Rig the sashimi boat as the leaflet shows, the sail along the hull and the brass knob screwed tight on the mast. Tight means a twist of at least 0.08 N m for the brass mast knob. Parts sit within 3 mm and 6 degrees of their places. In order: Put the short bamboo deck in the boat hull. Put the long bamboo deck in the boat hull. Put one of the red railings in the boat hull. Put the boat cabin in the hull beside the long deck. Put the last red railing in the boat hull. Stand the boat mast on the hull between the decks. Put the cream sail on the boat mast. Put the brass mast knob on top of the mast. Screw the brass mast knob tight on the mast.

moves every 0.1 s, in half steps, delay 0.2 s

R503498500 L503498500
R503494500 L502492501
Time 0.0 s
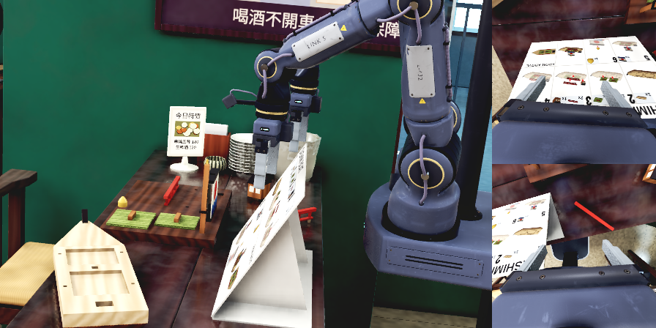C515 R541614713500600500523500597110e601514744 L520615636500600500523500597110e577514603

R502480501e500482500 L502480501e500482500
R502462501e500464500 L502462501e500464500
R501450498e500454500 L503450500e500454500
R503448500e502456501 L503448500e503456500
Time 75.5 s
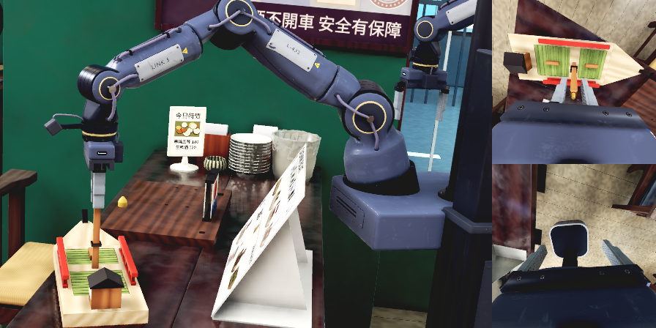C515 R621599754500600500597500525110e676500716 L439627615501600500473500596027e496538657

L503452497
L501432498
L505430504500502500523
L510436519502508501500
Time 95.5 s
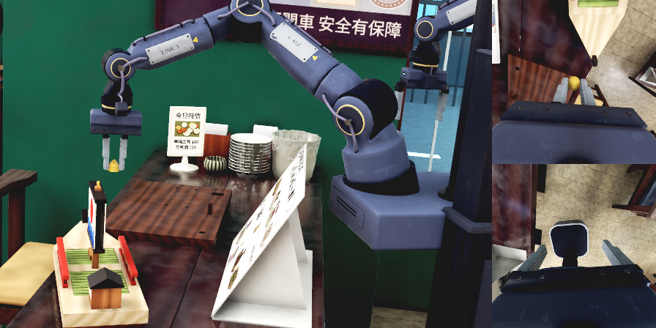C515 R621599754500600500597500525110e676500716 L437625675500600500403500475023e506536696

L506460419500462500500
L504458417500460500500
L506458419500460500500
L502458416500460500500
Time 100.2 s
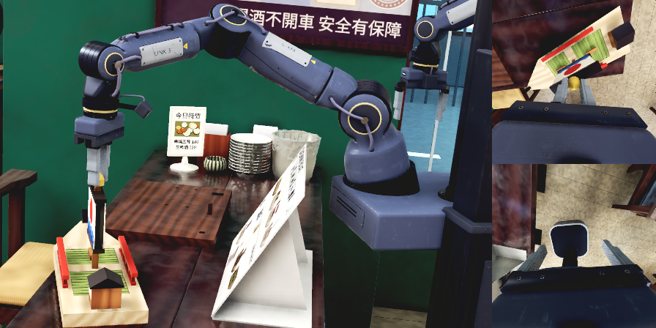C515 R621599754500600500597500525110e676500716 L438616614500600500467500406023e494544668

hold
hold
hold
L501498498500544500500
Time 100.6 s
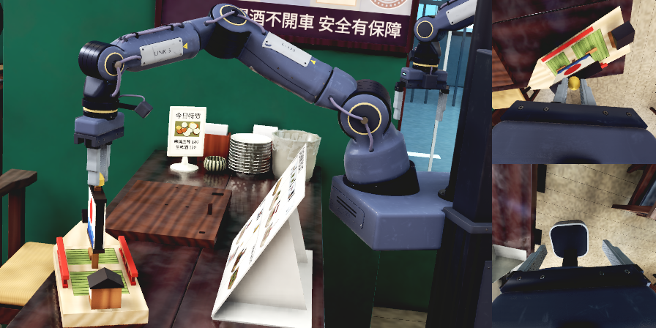C515 R621599754500600500597500525110e676500716 L438616614500600500467500406023e494544668

L501498498500588500500
L501498498502610501500
L503498500502610501500
L503498500500614503500e505488491
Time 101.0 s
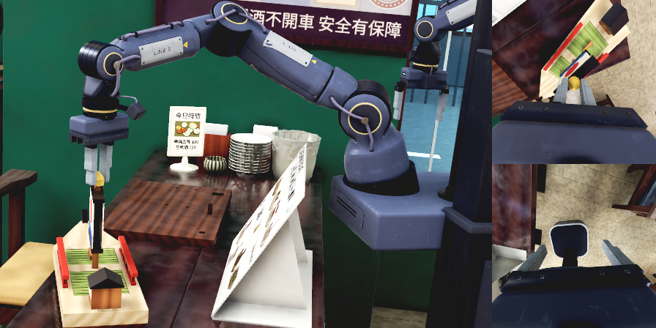C515 R621599754500600500597500525110e676500716 L438616614500600500426500432023e495542666

L503498500499612502500
L501498498500610500500
L501498498500610500500
L501498498502612501500
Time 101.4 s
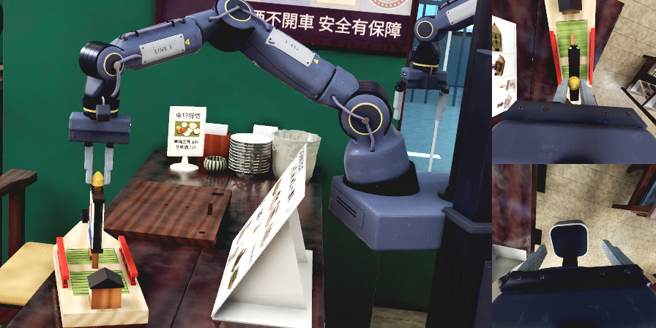C515 R621599754500600500597500525110e676500716 L438616615500600500400500506023e496539664

L503498500502612501500
L501498498502614501500
L501498498499614502500e503492490
L503498500500610503500
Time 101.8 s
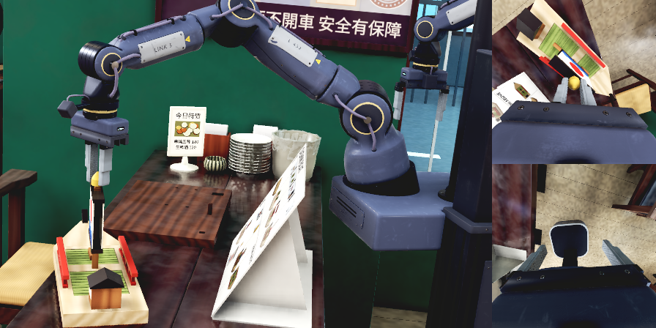C515 R621599754500600500597500525110e676500716 L438616615501600501428500570023e497537662

L503498500500610500500
L503498500500612500500
L501498498500614500500
L504500498500612500500
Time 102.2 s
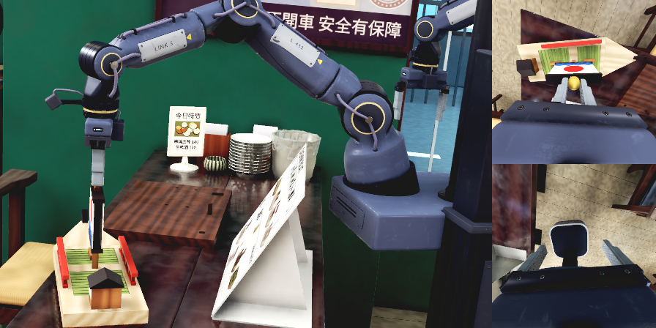C515 R621599754500600500597500525110e676500716 L438616615500600500499500600023e499535659

L503500497500610500500
L501500498500610500500
L501500498500612500500e503494490
L503500500500612500500
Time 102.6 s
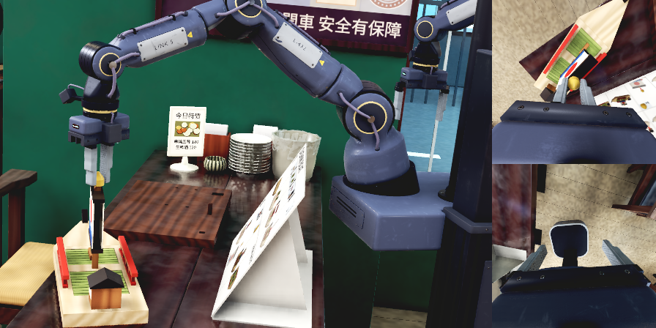C515 R621599754500600500597500525110e676500716 L438616614501600500572500569023e500533655

L503500500502610501500
L503500500502612501500
L501500498502606501500
L501500498499566502500
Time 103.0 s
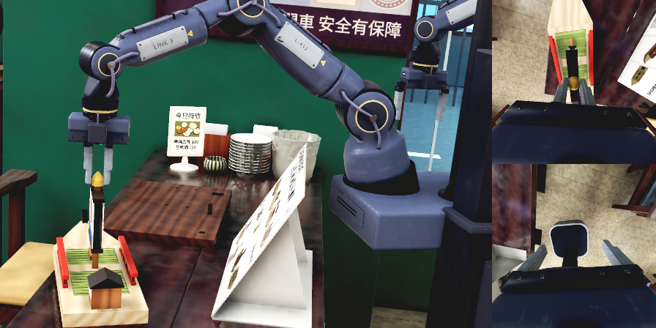C515 R621599754500600500597500525110e676500716 L438616614501600500600499497023e501531653

L503500500499526502500
hold
hold
L501500498500500500515
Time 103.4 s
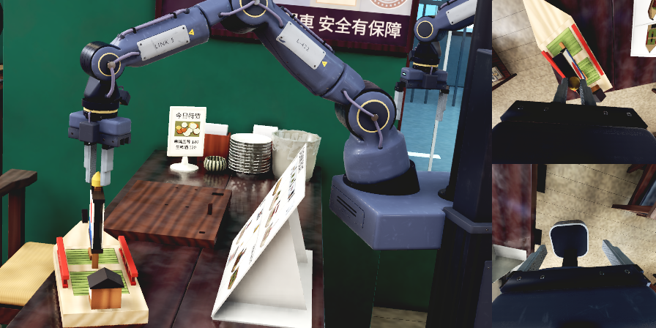C515 R621599754500600500597500525110e676500716 L438616614500600499591500457023e503530650

L501500498500500500511
hold
hold
L501496498502492501500
L503496500502456501500
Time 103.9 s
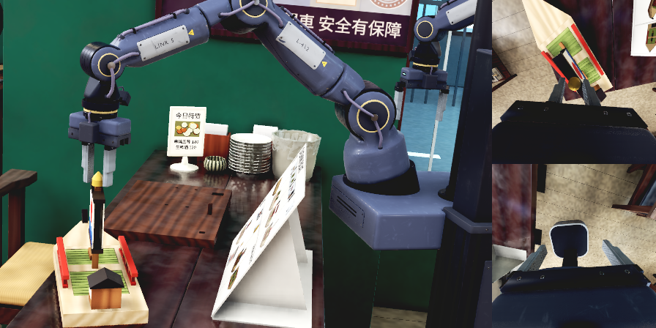C515 R621599754500600500597500525110e676500716 L438617614500600499590500457038e502530650

L503496500500416500500
L503498500500394500500
L501498498500390500500
L501500498500388500500e489514519
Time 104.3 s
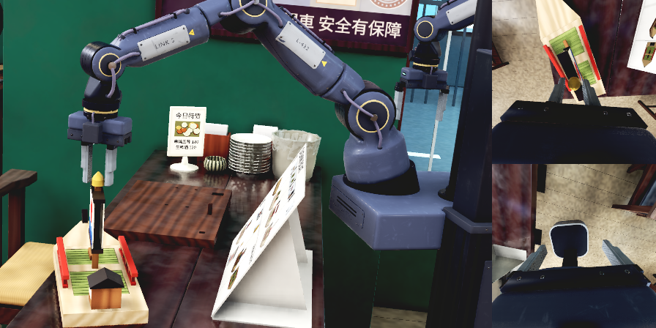C515 R621599754500600500597500525110e676500716 L438616614500600500599500485034e502530651

L503498500500390500500
L503498500500390500500
L504498498500390500500
L503500500500390500500
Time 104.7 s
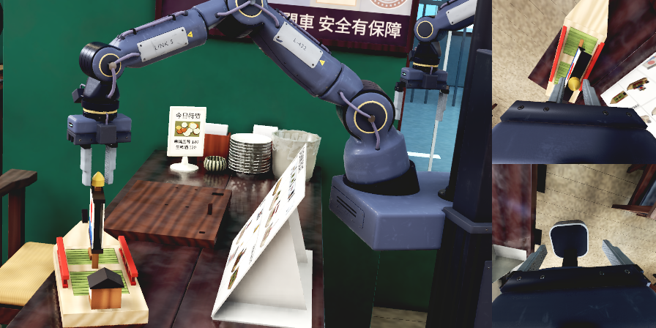C515 R621599754500600500597500525110e676500716 L438616614500600500574500568034e500532656

L503498500500390500500
L502498501500392500500e489516517
L501498498500390500500
L501498498502390501500
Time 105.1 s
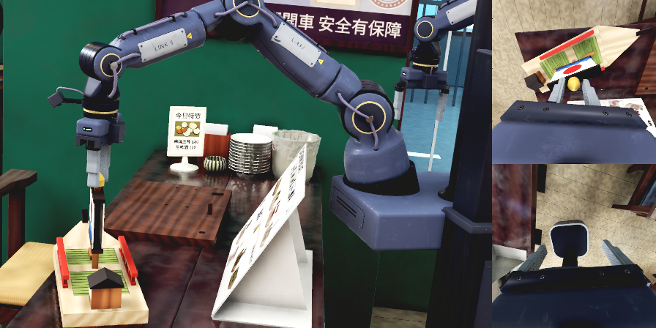C515 R621599754500600500597500525110e676500716 L438617615500600500514500599034e499534658

L503498497502390501500
L504498498500390500500
L503498500500392500500
L503498500500390500500e490518518
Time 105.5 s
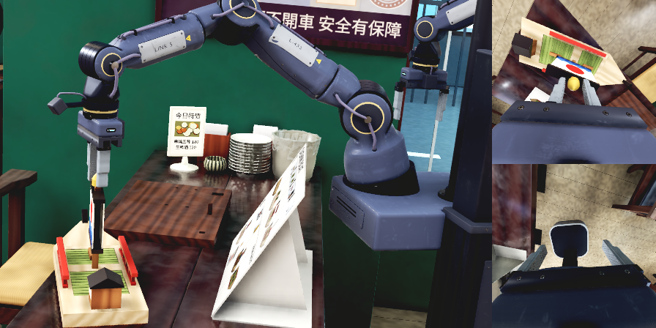C515 R621599754500600500597500525110e676500716 L438616614500600501432500574034e497537662

L503498500500390500500
L500500500500392500500
L501498498500390500500
L503498497500388500500
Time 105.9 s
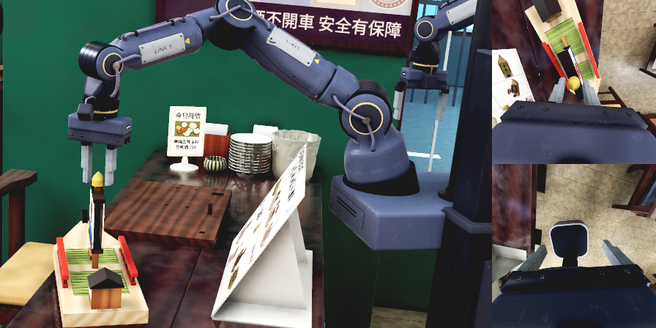C515 R621599754500600500597500525110e676500716 L438616615500600500401500514034e496539664

L503498500500392500500
L503500500500394500500e493518515
L503498500499400502500
L503498497500434500500
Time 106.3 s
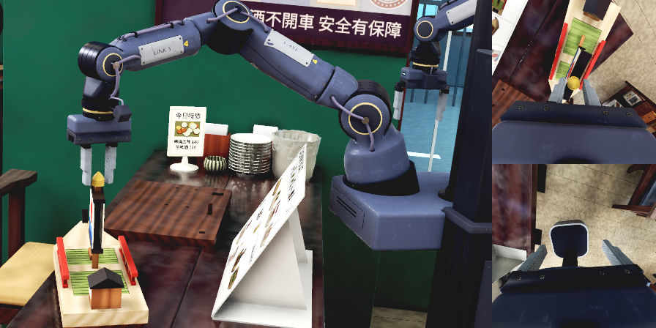C515 R621599754500600500597500525110e676500716 L438616615500600500421500439034e495542666

hold
L503498497
L503498500499500502466
hold
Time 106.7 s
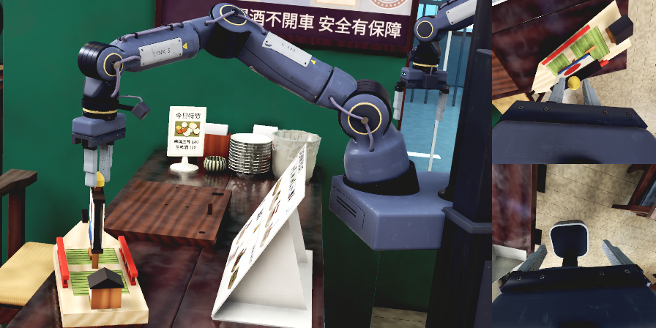C515 R621599754500600500597500525110e676500716 L438616614500600500458500409034e494544668

hold
hold
hold
hold
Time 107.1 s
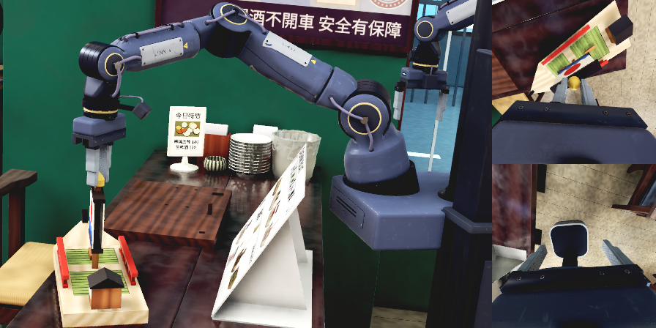C515 R621599754500600500597500525110e676500716 L438616615500600500458500409024e494544668

L501498498502508501500
L501498498502544501500
L503498500500584500500
L503498500500606500500e505490491
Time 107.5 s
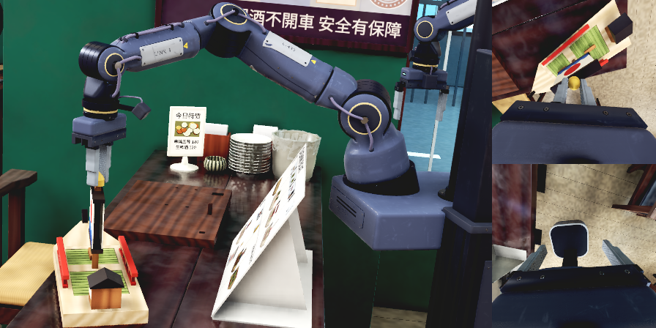C515 R621599754500600500597500525110e676500716 L438616614500600500454500411023e494544668

L503498500500608500500
L501498498500608500500
L501498498500608500500
L503498497500610500500
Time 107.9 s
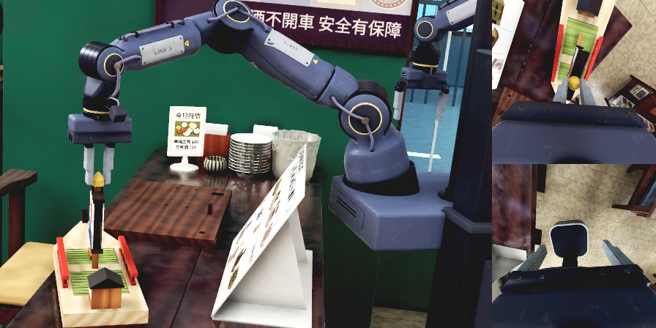C515 R621599754500600500597500525110e676500716 L438616615500600500403500475023e495540665

L503498500500610500500e503490490
L503500500500610500500
L503500500500610500500
L504500498502610501500
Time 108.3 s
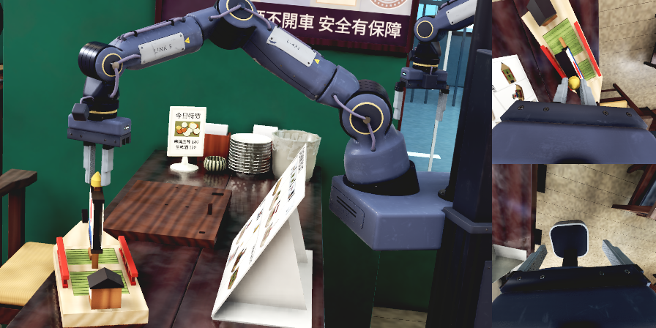C515 R621599754500600500597500525110e676500716 L438616615500600500414500551023e496538663

L503500497502610501500
L501500498500608500500
L500500500500608500500e503496490
L503500500500608500500
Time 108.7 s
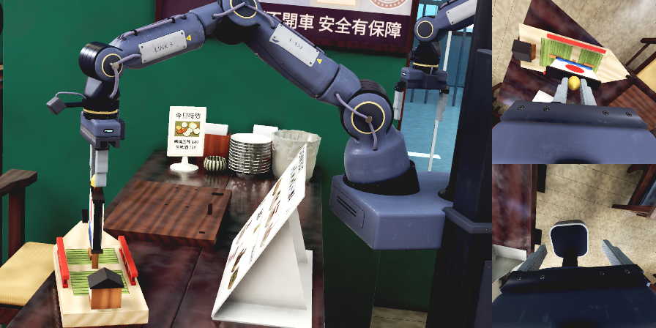C515 R621599754500600500597500525110e676500716 L438617614500600500476500597023e498535659

L503500500500610500500
L503500500500612500500
L501500498500610500500
L501500498500606500500
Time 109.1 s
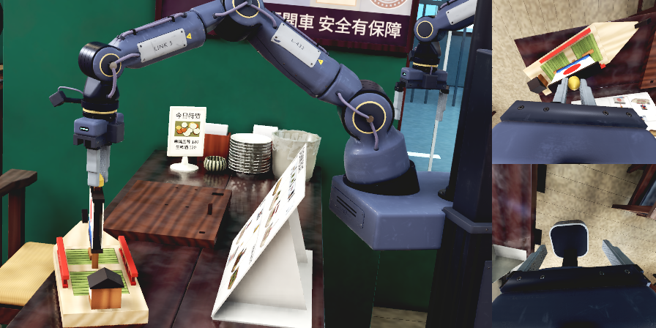C515 R621599754500600500597500525110e676500716 L438617614501600500543500590023e499534657

L501500498502606501500
L503500500502610501500
L503500500502610501500e506494490
L503500500499608502500
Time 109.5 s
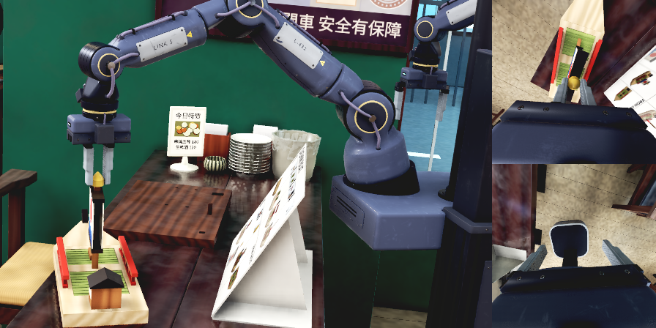C515 R621599754500600500597500525110e676500716 L438617614501600500594499534023e501532654

L501500498499602502500
L501500498500566500500
L501500498502526501500
hold
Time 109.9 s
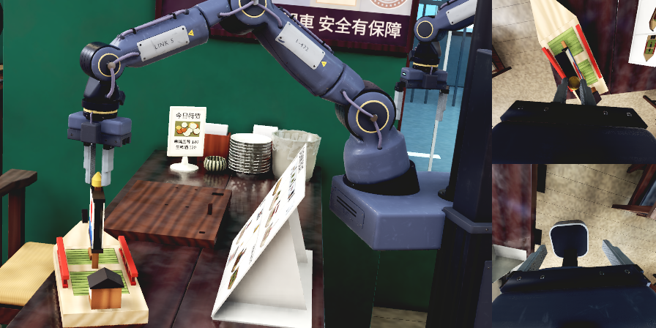C515 R621599754500600500597500525110e676500716 L438617614500600500591499459023e502530651

hold
L503500500500500500515
L501500498500500500511
hold
hold
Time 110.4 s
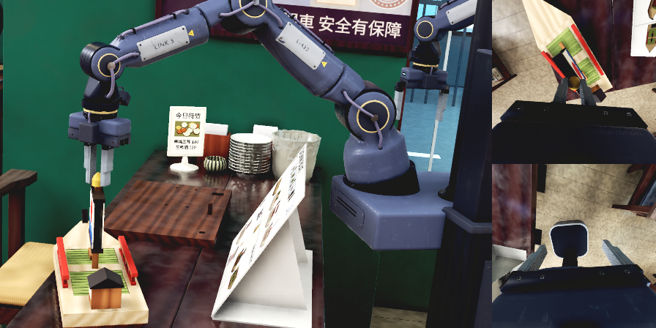C515 R621599754500600500597500525110e676500716 L438617614500600500590500457023e502530650

L503498500
hold
L503496500500492500500
L501498498500456500500
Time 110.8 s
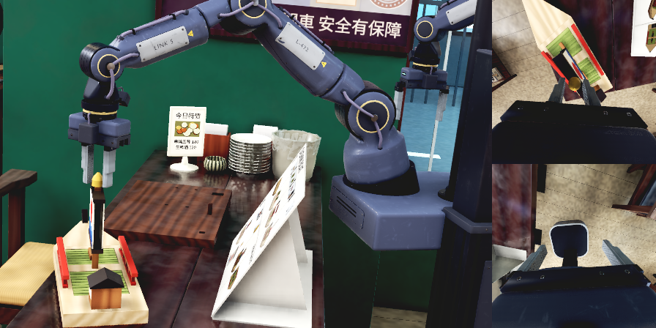C515 R621599754500600500597500525110e676500716 L438617614500600500590500457034e502530650

L501498498500416500500
L503498500500394500500
L503498500500392500500
L503498500500390500500
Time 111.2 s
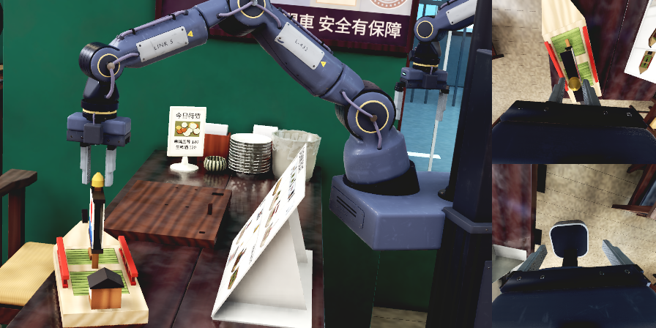C515 R621599754500600500597500525110e676500716 L438617614501600500600499505034e501531652

L501498498500390500500
L501498498500392500500e490512521
L503500500500390500500
L503500500500390500500
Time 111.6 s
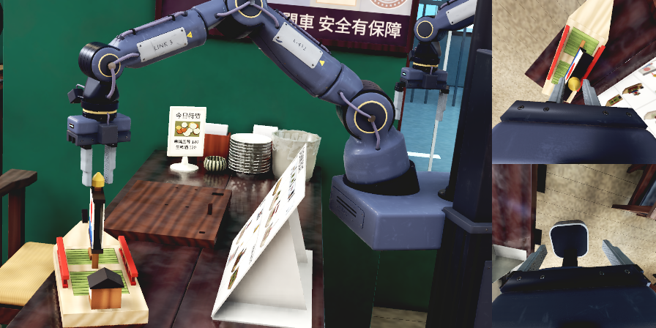C515 R621599754500600500597500525110e676500716 L438617614501600500574499567034e500532654

L504498498500388500500
L504498498500390500500
L503498500500390500500
L501498498500390500500
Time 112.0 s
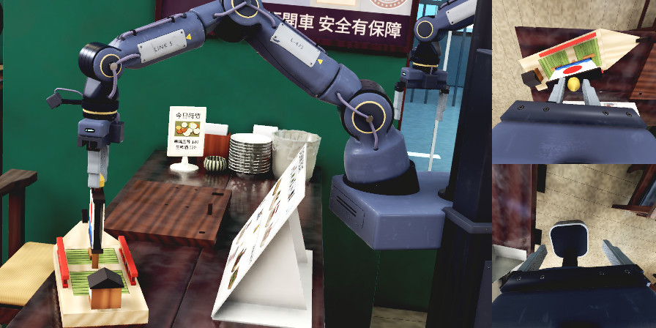C515 R621599754500600500597500525110e676500716 L438617614500600500495500600034e498535659

L501498498500392500500e492518516
L503498500500392500500
L502498501500390500500
L503498497500390500500
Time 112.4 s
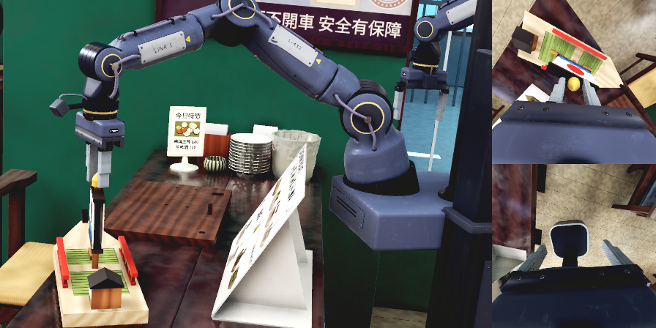C515 R621599754500600500597500525110e676500716 L438617614500600500433500574034e497536661

L501498498500390500500
L503498500500390500500
L503498500500392500500e492516516
L504498498500390500500
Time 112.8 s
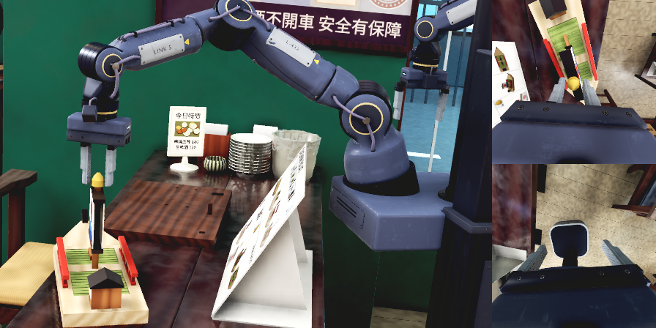C515 R621599754500600500597500525110e676500715 L438617615500600500400500504034e496539664

L501500498500392500500
L501498498499392502500
L501498498499396502500
L503498500500434500500
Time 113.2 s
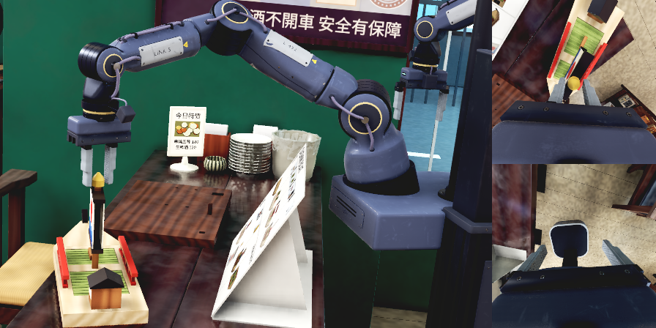C515 R621599754500600500597500525110e676500716 L438617614500600500433500426034e494543667

L504498498500474500500
L503498497
L501498498502500501466
hold
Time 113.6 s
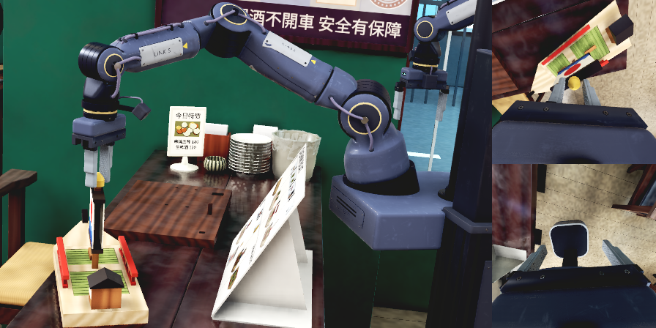C515 R621599754500600500597500525110e676500716 L438617614500600500458500409034e494544668

hold
hold
hold
hold
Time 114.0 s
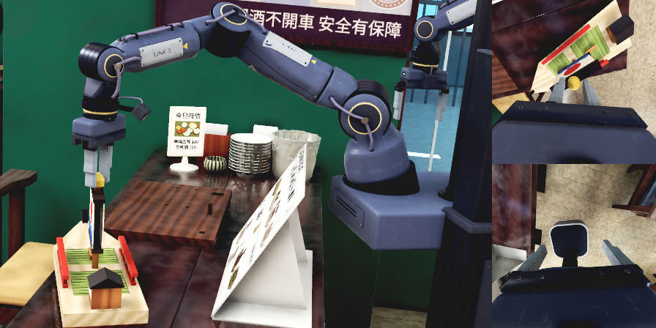C515 R621599754500600500597500525110e676500716 L438617614500600500458500409024e494543668

L504498498500508500500
L504498498500544500500e500502500
L503498500500582500500
L503498500500604500500
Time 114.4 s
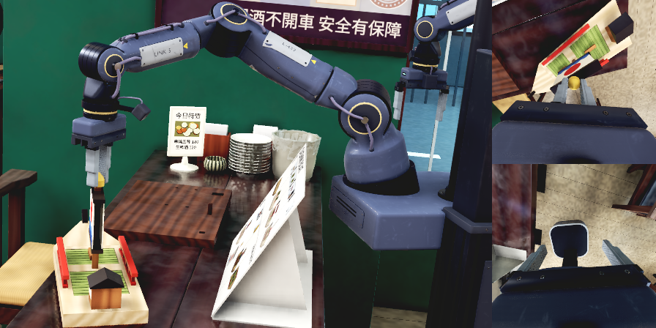C515 R621599754500600500597500525110e676500716 L438617614500600501447500415023e494543668

L501498498500610500500
L503498497500612500500
L503498497500608500500
L501498498500608500500e505490491
